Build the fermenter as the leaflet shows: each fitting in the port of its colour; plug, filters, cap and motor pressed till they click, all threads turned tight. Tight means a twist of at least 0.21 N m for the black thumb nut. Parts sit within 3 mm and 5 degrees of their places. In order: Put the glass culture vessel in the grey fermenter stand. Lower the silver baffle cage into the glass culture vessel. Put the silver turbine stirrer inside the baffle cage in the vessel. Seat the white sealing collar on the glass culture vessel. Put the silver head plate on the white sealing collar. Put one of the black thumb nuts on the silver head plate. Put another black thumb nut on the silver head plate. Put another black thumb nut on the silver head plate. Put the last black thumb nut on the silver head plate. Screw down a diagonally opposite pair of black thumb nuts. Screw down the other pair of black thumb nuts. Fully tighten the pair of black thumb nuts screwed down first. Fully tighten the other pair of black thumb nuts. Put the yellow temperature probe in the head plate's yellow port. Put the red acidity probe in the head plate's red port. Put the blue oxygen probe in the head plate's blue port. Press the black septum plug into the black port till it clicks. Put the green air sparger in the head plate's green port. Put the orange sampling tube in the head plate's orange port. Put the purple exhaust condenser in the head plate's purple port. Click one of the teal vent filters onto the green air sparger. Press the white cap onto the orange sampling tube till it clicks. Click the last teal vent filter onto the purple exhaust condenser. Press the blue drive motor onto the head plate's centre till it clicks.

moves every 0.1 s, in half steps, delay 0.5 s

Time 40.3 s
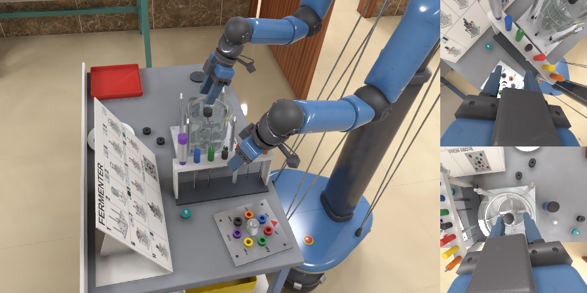C546 R500689486470594487462500592043e578651541 L524686416469591529569500572050e607652440

R424534554507464494500
R427540551507466494500
R433540547506468496500
R442534542507472499500
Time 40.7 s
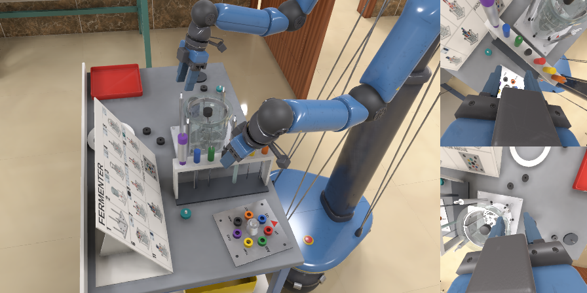C546 R484689496478596484442501581043e567647541 L522686417471591530572500569050e606652440

R458526532507480499500
R471516520504486500500
R487506510502492501500
R497500503
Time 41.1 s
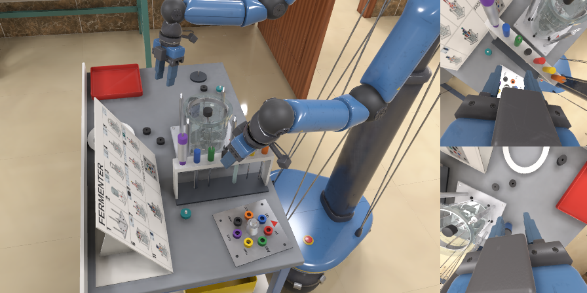C546 R467696508488598484422501563043e550637542 L523686417470591530572500569050e606652440

hold
hold
hold
B500499501
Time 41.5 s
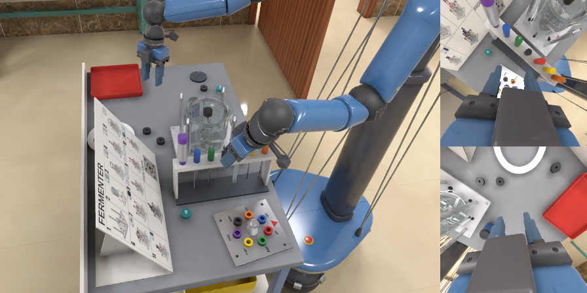C546 R457702515493599486413500549043e536625543 L522686417471591530572500569050e606652440

B502494509
B506483525
B511471541
B514463553
B516458561
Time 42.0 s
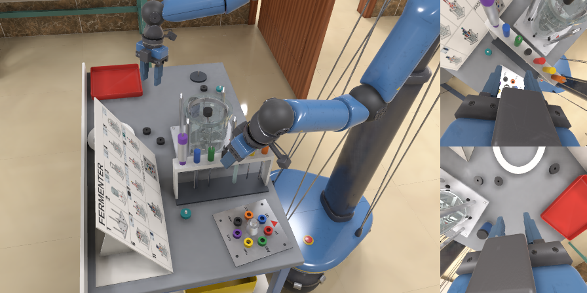C546 R456702516492599486412500548043e536624543 L523686417470591530572500570050e606652440

B517456563
B517458560
B514465553
B510473541
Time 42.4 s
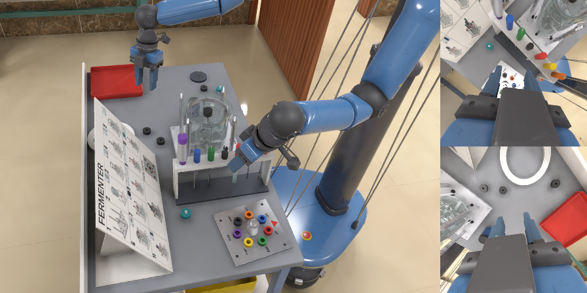C546 R451702504494599486407499537043e526624541 L528686414467590527563500577050e607652447

B506484524
hold
hold
hold
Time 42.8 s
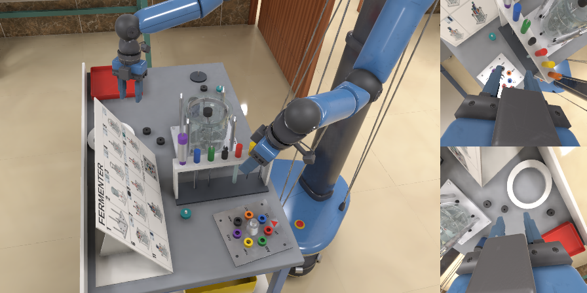C546 R442703487497599484402500520043e511624536 L534685413463591520548500588050e608652458

hold
hold
hold
R499482501500500500497 L497492500
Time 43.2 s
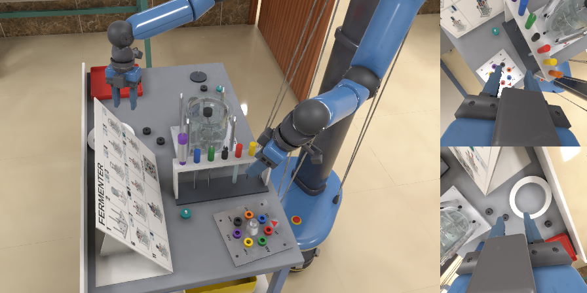C546 R441703482498599485401500516043e507624534 L537686411462591519545500590050e608652461

R501462499 L500484497
R503452497
R503450497
R501458499
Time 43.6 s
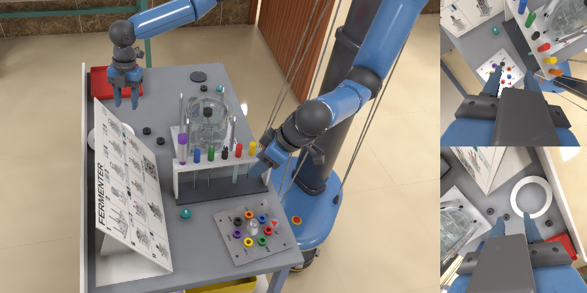C546 R441702482497599485401500516043e508624534 L537686411462591519545500590050e608652461

R500472500 L499498501
R499488501
hold
hold
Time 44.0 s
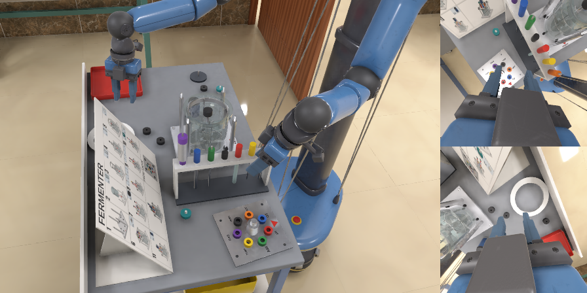C546 R441694482497599484401499516040e509626535 L537684411462591519545500590050e607652460

hold
hold
hold
R500498500 L501500499
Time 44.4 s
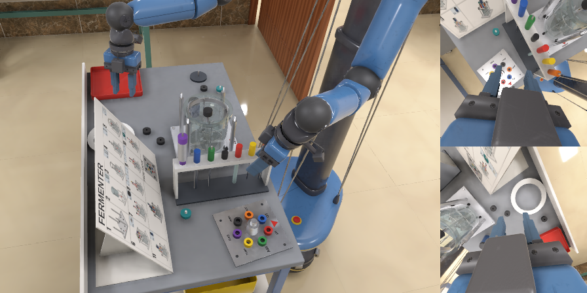C546 R441689482497599485401500516040e510627535 L537683411462591519545500590050e607652460

R501498499
hold
L501498501
hold
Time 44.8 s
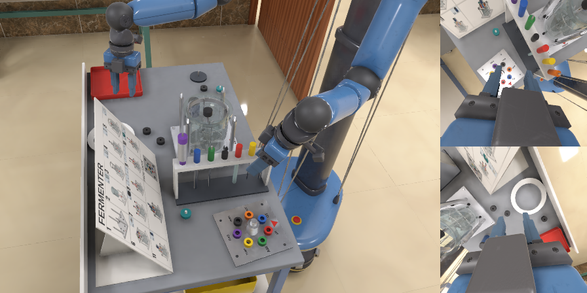C546 R441689482497599485401500516040e509627535 L537683411462591519545500590050e607652460

hold
R500502500 L500504500
R499512501e497510500 L500512500e499512499
R500524500e497526500 L500524500e499526499
R500536500e500536500 L500536500e499538499
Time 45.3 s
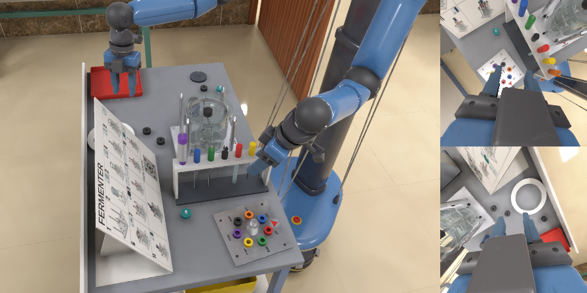C546 R442689481497599485401500516040e510627535 L537683411462591519545500590050e607652460

R500544500e499538499 L500544500e500540500
R500548500e497538500 L500548500e501540501
R500542500e497538500 L500544500e500540500
R500538500e497538500 L501540501e500540500
